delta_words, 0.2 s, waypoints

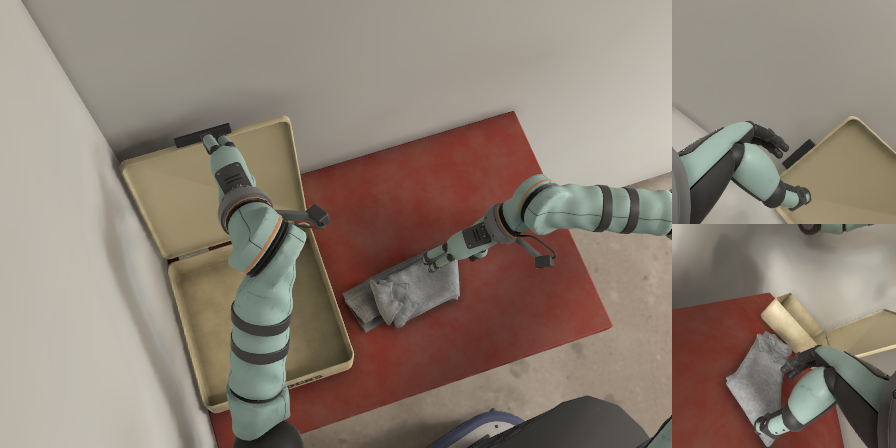R 212 1245 384, -12 99 -2, -96 -12 -25, 62, tips 13 2 105, 18 77 106, 4 77 105. L -132 942 417, -20 91 37, 43 42 -80, 51, tips 13 -7 104, 18 -71 105, 4 -71 106. Base. Camera 2106, 1 94 34, 100 -1 0

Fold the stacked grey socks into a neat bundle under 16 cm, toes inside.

R right 6 down 4 away 4 tipaway 0 open 1t500499500i500501500 L left 1 tipaway 0 open 1t500500500i500500500m500500500 B501499500
